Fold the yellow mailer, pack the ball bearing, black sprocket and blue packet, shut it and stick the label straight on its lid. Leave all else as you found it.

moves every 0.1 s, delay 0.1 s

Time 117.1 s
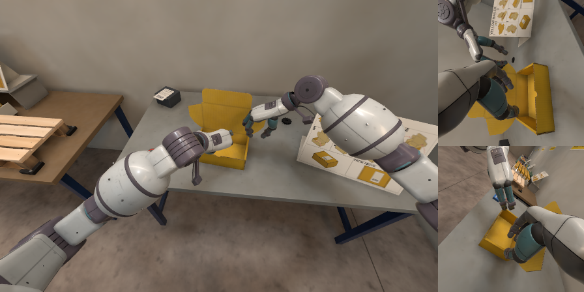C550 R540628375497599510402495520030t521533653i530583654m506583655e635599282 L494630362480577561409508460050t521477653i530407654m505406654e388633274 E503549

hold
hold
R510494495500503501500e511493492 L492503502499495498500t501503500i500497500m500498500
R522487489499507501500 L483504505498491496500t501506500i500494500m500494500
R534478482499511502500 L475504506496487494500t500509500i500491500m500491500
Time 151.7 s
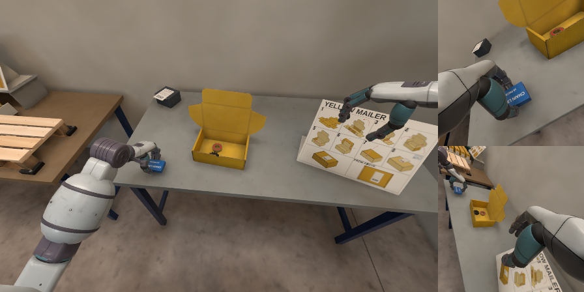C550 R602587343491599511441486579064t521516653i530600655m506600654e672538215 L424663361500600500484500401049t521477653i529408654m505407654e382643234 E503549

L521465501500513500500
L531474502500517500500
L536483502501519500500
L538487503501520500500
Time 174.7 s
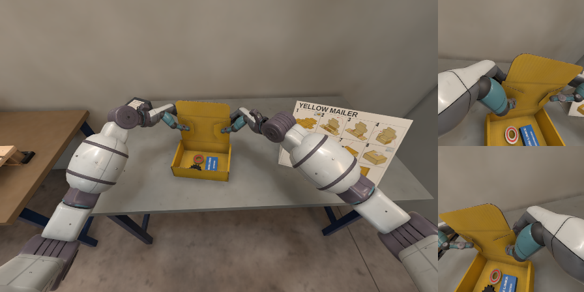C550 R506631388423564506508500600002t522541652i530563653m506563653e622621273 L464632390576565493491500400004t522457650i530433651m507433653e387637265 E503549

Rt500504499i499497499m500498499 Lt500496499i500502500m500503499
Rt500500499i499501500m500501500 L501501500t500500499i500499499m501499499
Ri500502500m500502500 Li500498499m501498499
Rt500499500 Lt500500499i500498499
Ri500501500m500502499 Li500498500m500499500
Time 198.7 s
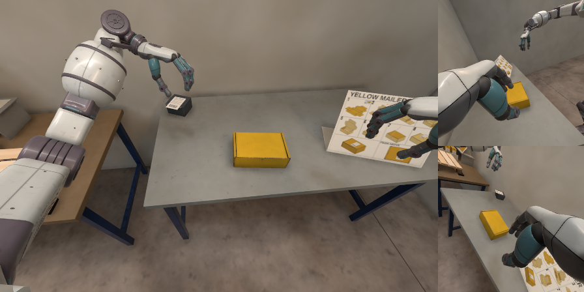C550 R613587327492599511441486580061t521517653i530598655m506599654e669525195 L461587389531589467405531494055t522480653i530404655m506404654e391595314 E503549

hold
hold
hold
L499499513499496501500t500499500i500501500m500501500
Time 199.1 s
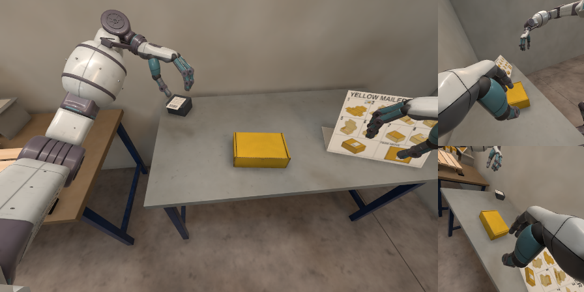C550 R614587327492599511441486580061t521517653i530598655m506599654e669525195 L461587389531589467405531494055t522480653i530404655m506404654e392595314 E503549

L497498526498491502500t500496500i500505500m500504500
L496497540498486503500t500495500m500505500
L496499548498484504500i500505500m500505500
L496501551499482505500t500499500i500501500m500501500
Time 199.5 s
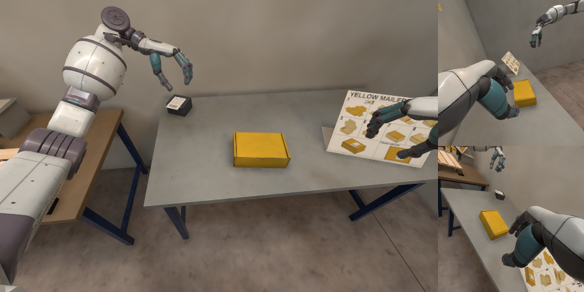C550 R614587327492599511441486580061t521517653i530598655m506599654e669525195 L460586401533589469406528480046t522476653i530409655m506409654e393591318 E503549

L497504550500481506500t500493499i500505499m500502500
L496508547501481506500t500498500i500501500m500501500
L497509544503481505500t500497500i500503500m500502500
L497513541504481505500t500502500i500498500m500500501
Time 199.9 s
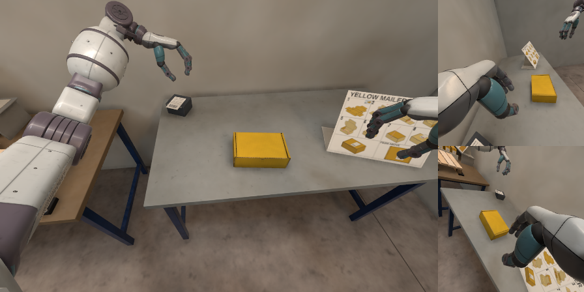C550 R613587327492599511441486580061t521517653i530598655m506599654e669525195 L458589423533591477413520454040t522472653i530412655m506411654e399582324 E503549

L496517539504481506500m500500501
L495521535505482506500m500499500e498502498
L495523531507482505500m500500499e494507494
L493527526508482505500e491515490
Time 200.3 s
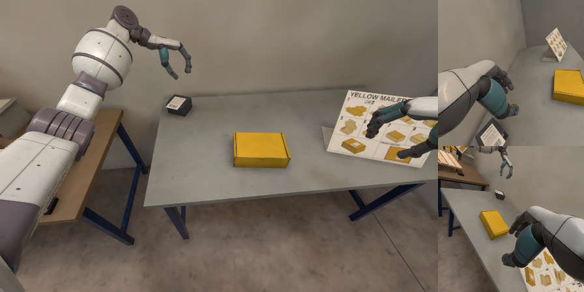C550 R613587327492599511441486580061t521517653i530598655m506599654e669525195 L456596437531594488424516437042t522473653i530411654m506411655e400581325 E503549

L491528522509482505500
L489532516510483504500
L488533512511484503500
L484535506511484502500
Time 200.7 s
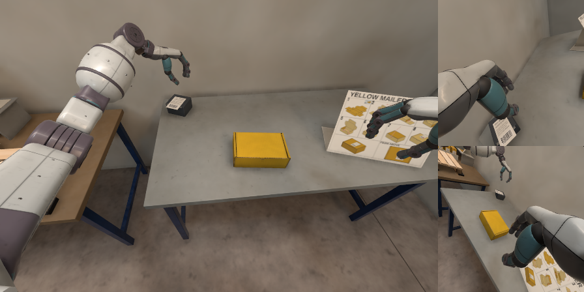C550 R614587327492599511441486580061t521517653i530598655m506599654e669525195 L452607446526597505440520423042t522473653i530410654m506411654e397588321 E503549

L481536501512484502500
L477537496513485501500
L475537492514486500500
L471537487514486499500
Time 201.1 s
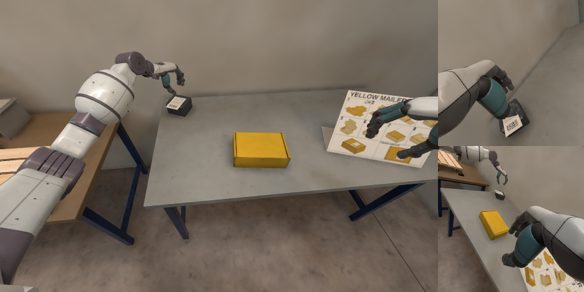C550 R614587327492599511441486580061t521517653i530598655m506599654e669525195 L444621447520595525456532416042t522473653i530410654m506411654e389601309 E503549

L469535484514487498500
L472529484512490498500
L480522487509493499500
L489512493505496500500
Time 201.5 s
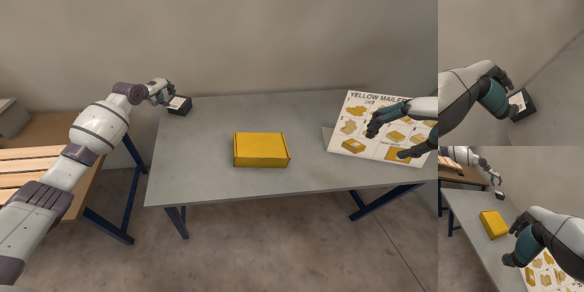C550 R614587327492599511441486580061t521517653i530598655m506599654e669525195 L433633442517588544471547417042t522473653i530410654m506411654e382615292 E503549

L497506497502498500500
hold
hold
hold
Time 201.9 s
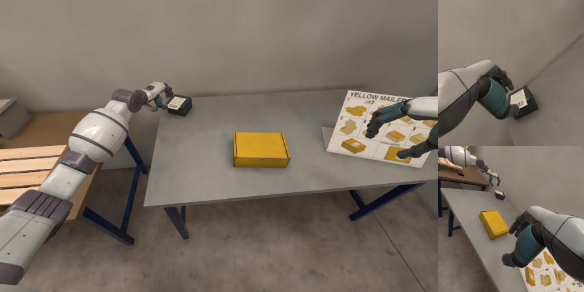C550 R613587327492599511441486580061t521517653i530598655m506599654e669525195 L431635441515587547473550418042t522473653i530410654m506411654e381618287 E503549

L499500500
hold
L498501501
hold
hold
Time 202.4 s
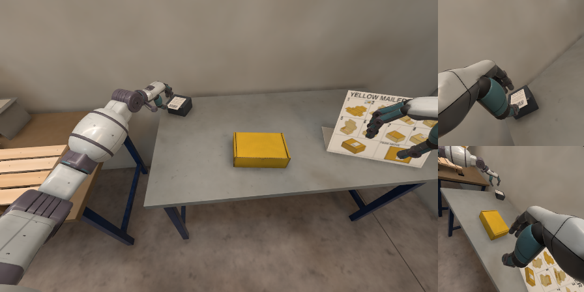C550 R614587327492599511441486580061t521517653i530598655m506599654e669525195 L430636441515587547473550418042t522473653i530410654m506411654e381618287 E503549

hold
Le493493501
Le485485502
Le480478503
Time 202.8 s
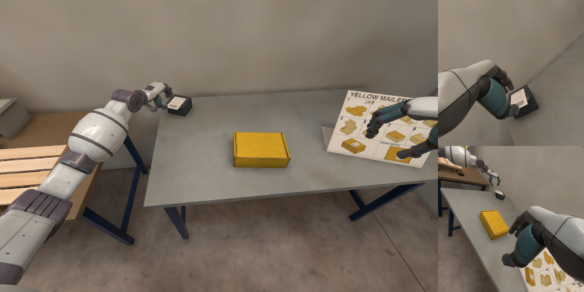C550 R614587327492599511441486580061t521517653i530598655m506599654e669525195 L430636441515587547473550418042t522473653i530410654m506411654e380617287 E503549

Le480476504
L500499500e481475504
Le483476505
Le488481504
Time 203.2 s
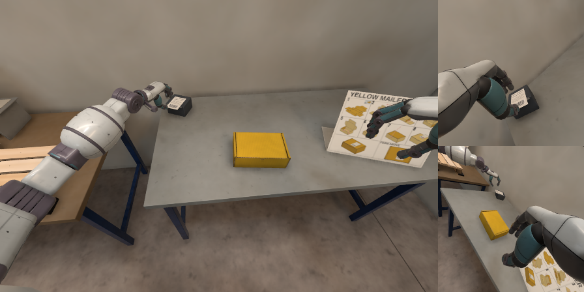C550 R614587327492599511441486580061t521517653i530598655m506599654e669525195 L430636441515587548473550418042t522473653i530410654m506411654e372608289 E503549

hold
L500500500
hold
hold
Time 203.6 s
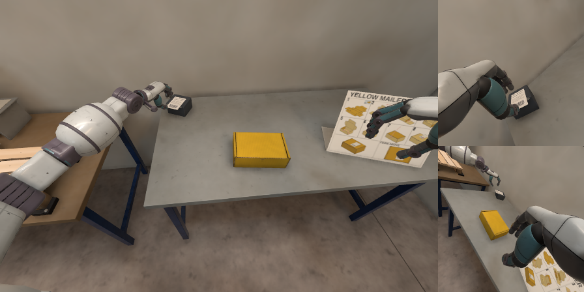C550 R614587327492599511441486580061t521517653i530598655m506599654e669525195 L430636441515587547473550418042t522473653i530410654m506411654e369604290 E503549

hold
L497505501504500499500
L494511502508501497500
L492519503512501496500
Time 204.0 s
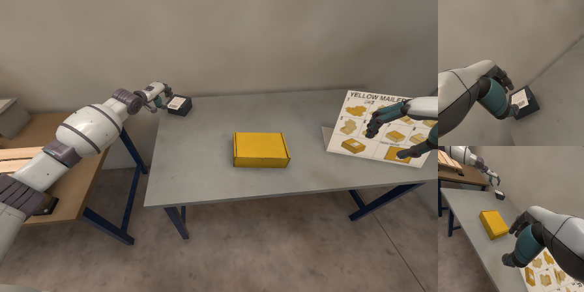C550 R613587327492599511441486580061t521517653i530598655m506599654e669525195 L430637441516585550473553419042t522473653i530410654m506411654e369604290 E503549

L490520504515501495500
L490527505516500494500
L491529507517500494500
L496532508514500495500
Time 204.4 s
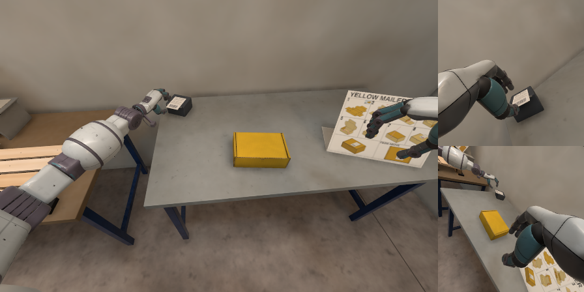C550 R614587327492599511441486580061t521517653i530598655m506599654e669525195 L426646444523570568478572434042t522473653i530410654m506411654e372613285 E503549

L501530511511500497500
L505519517506500498500
L508507522t500499500i500501500m500501500
L507496520497500501500t500496500i500504500m500505500
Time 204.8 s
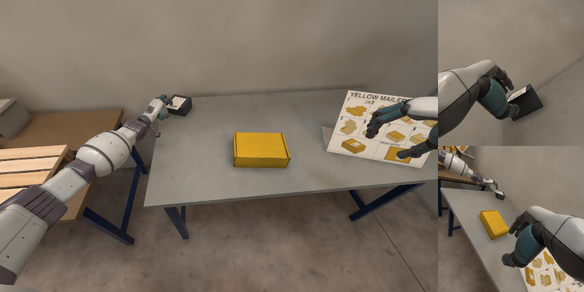C550 R614587327492599511441486580061t521517653i530598655m506599654e669525195 L427654450526562574480579442042t522473653i530410654m506411654e378615288 E503549

L506495513493500503500t500492500i500507500m500508500
L502492509491500504500t500490500i500510500m500509500
L502492507491500504500t500497500i500504500m500504500
L501494504494499502500t500498500i500504500m500503500
